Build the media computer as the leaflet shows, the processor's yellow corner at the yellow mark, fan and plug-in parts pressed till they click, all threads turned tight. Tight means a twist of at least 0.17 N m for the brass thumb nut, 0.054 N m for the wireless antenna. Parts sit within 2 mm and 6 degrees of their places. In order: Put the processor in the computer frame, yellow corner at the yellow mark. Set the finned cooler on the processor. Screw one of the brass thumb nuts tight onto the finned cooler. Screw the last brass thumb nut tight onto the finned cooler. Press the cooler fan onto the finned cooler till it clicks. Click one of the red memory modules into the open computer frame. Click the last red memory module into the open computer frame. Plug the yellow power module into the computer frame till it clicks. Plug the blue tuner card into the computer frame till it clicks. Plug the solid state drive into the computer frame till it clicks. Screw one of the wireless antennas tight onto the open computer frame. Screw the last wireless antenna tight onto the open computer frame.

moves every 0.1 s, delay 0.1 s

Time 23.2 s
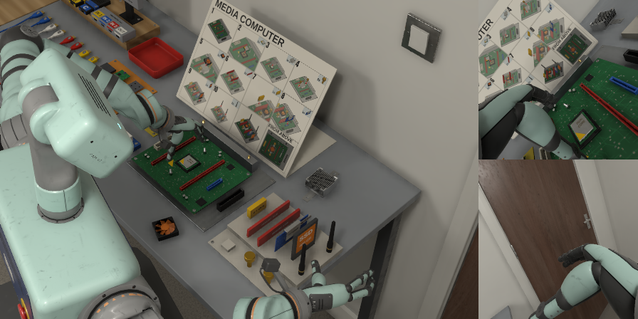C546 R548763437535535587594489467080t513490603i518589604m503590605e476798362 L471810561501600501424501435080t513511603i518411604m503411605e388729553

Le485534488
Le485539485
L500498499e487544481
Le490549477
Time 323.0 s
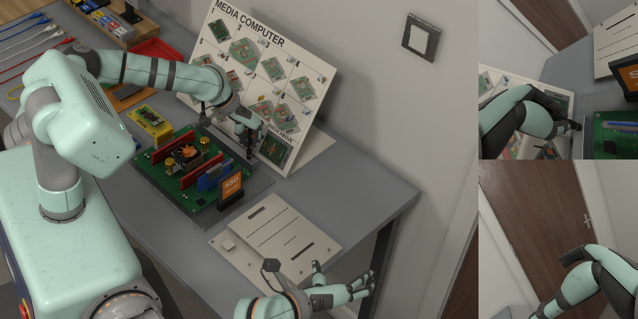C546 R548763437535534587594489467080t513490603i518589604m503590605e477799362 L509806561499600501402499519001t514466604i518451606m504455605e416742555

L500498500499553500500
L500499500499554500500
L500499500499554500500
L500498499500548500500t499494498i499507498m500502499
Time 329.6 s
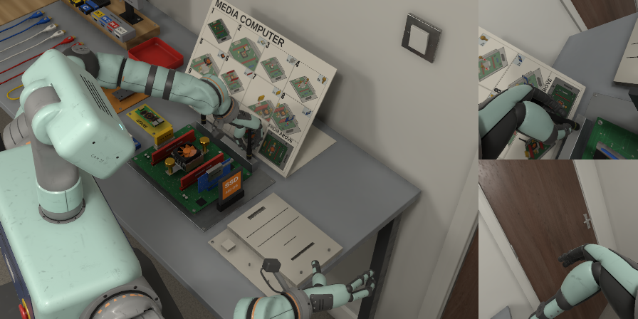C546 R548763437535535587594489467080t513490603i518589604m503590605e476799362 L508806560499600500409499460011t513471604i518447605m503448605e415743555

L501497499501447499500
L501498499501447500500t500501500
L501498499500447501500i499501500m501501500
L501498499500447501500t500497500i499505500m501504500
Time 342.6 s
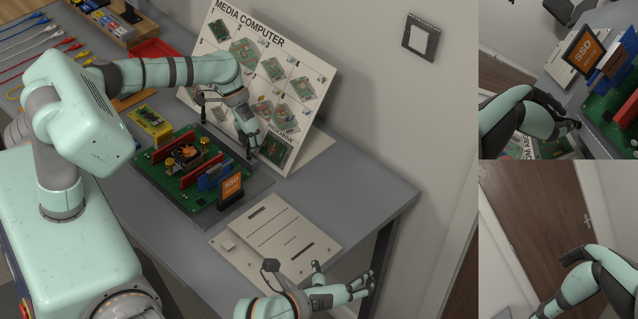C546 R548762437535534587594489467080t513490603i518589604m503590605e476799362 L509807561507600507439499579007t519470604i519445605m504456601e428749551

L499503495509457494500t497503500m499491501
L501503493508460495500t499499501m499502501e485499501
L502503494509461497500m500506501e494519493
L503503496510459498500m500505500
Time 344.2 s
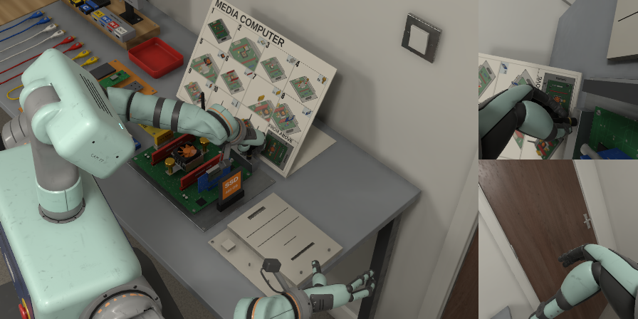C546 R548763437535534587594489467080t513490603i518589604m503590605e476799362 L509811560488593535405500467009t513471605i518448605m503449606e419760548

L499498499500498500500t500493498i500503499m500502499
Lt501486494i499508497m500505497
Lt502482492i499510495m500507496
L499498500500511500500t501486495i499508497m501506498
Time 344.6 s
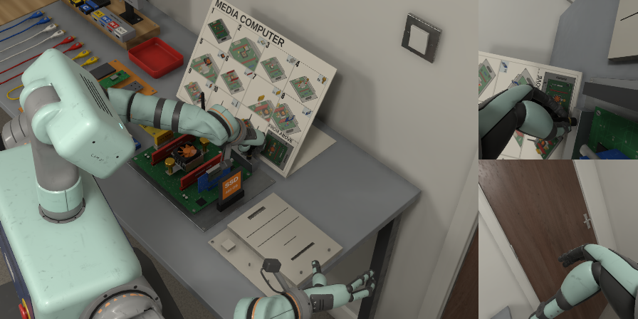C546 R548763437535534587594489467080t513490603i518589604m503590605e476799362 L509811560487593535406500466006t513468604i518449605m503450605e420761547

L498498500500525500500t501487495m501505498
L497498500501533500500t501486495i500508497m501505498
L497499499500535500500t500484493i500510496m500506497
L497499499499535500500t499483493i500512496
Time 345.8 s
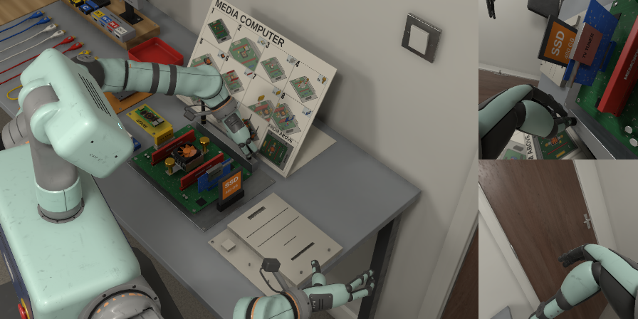C546 R548762437535535587594489467080t513490603i518589604m503590605e476799362 L508812561533593518452500588000t519463603i518450605m502451605e418748553

hold
Lt490489495
hold
L500498499500500500500t488488494
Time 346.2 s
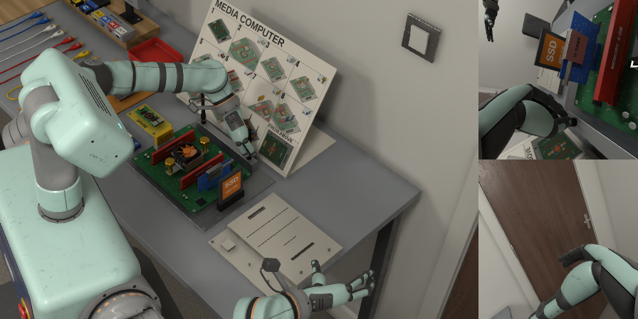C546 R548762437535534587594489467080t513490603i518589604m503590605e476799362 L508811561536592513465500594000t519464603i519451604m503451606e423750552

hold
Li499509496m501509495
hold
Lt491489495
Lt494495498i499504499m500504498
L501498499t499500500i499500500m499500500
L501498498501501501500t500501500i500499500m500499500
Lt499502500i500499500m500498500
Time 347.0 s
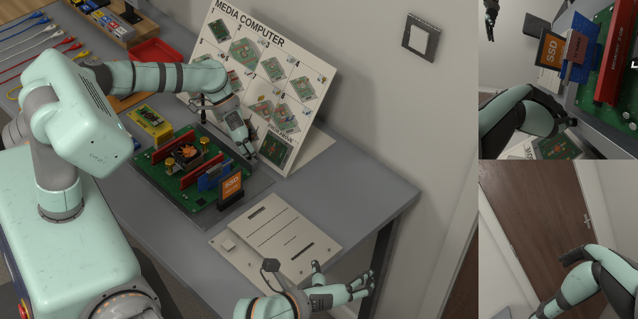C546 R548762437535534587594489467080t513490603i518589604m503590605e476799362 L508811561536592513464501593001t520464603i518451605m503450606e423750552

L501498499t499502500i500498500m500498500
Lt498503500i500497500m500497500
Lt495512501i500491500m500494500
Lt492514501
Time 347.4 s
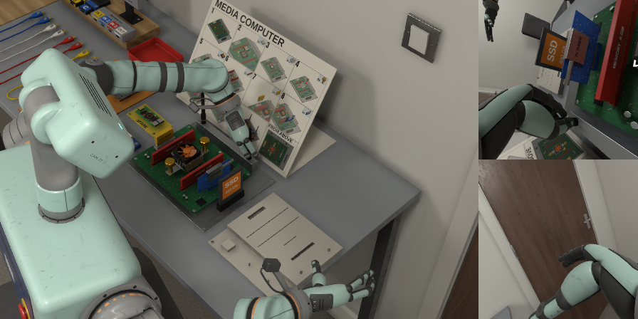C546 R548763437535534587594489467080t513490603i518589604m503590605e476799362 L509811561535593514465500594008t521468603i519447605m503447606e423750552

Lt491513501i499495501
Lt496505500i499500500
Lt499500500m500499499
Li500502500
hold
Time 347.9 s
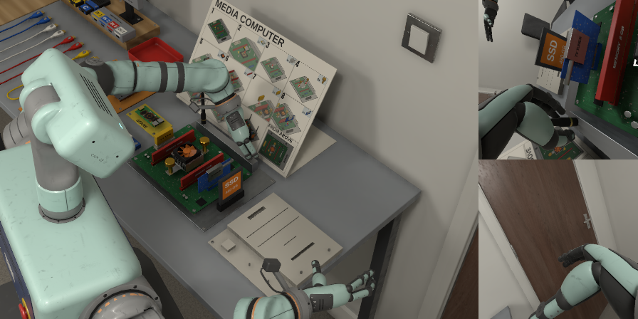C546 R548763437535534587594489467080t513490603i518589604m503590605e476799362 L509811561535593514465500594024t513479604i518442605m503442605e423750552

hold
L500490499
L499477499
L499463498
L499452498t500501500i500499500
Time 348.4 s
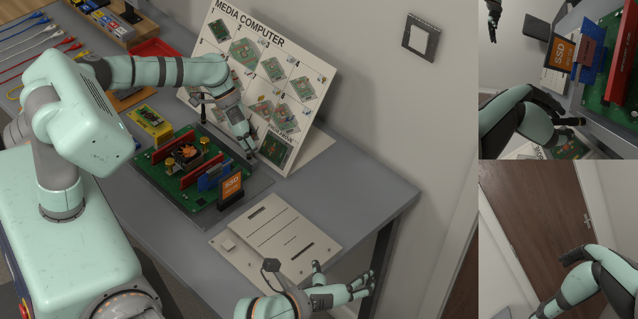C546 R548763437535534587594489467080t513490603i518589604m503590605e476799362 L509805561535593514465499594024t513479604i518443605m503442605e422747553

L498450496500499500500
L496455493499497500500t500502500i500498500m500499500e489474506
L492465487499494500500t500503500i500497500m500497500
L487477479499490500500t500501500i500499500m500498500
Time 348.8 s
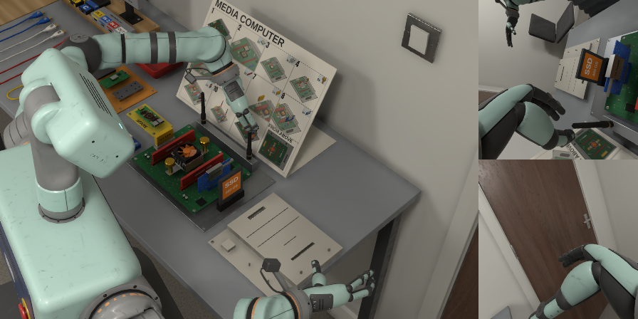C546 R548762437535534587594489467080t513490603i518589604m503590605e476799362 L507785559535593515461500592026t513480604i518441605m503441605e417736556

L484486474499487501500t500504500i500496500m500496500
L483491473499486501500t500501500i500499500m500499500
L483493473499486500500t500506500i500494500m500495500
L484494472499486500500t500501500i500499500m500498500
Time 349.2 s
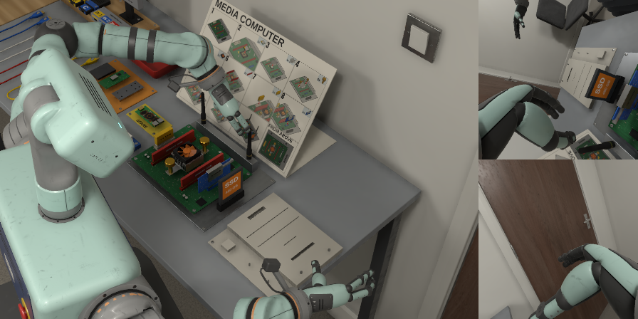C546 R548763437535534587594489467080t513490603i518589604m503590605e476798361 L501780550531593520446499584032t512483604i518438605m503438605e406727557

L483494472499486501500t500506500i500494500m500494500
L483493472499486501500t500501500i500499500m500498500
L484493474499487501500t500506500i500494500m500495500
L486494478499488501500m500496500
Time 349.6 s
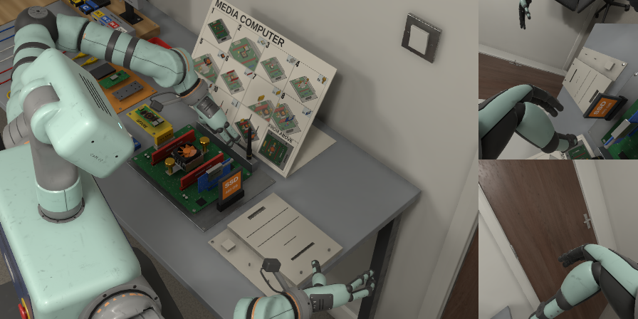C546 R548763437535534587594489467080t513490603i518589604m503590605e476798362 L493777537524593526427500569041t512487604i518434605m503433605e398719556

L491495484499491501500
L496497493
L499499498
hold
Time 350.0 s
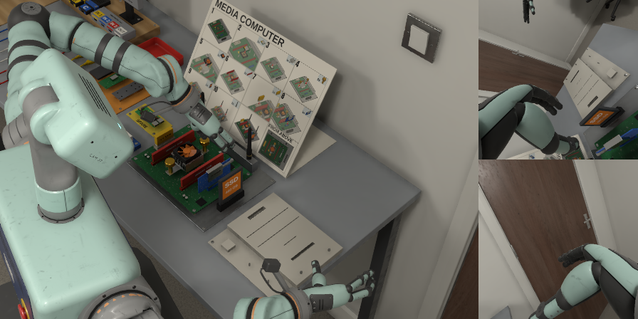C546 R548763437535534587594489467080t513490603i518589604m503590605e476798362 L489776532521594528421500561049t512491604i518430605m503430605e396716555

hold
hold
hold
hold
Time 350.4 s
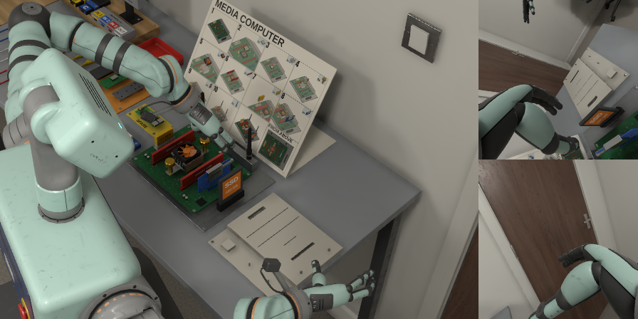C546 R548763437535534587594489467080t513490603i518589604m503590605e476798362 L489776532521594527421500561049t512491604i518430605m503430605e396716555

hold
hold
hold
hold
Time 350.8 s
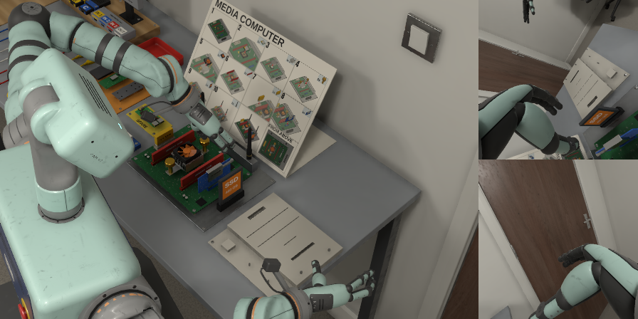C546 R548763437535534587594489467080t513490603i518589604m503590605e476798362 L489776532521594527421500561049t512491604i518430605m503430605e396716555

done
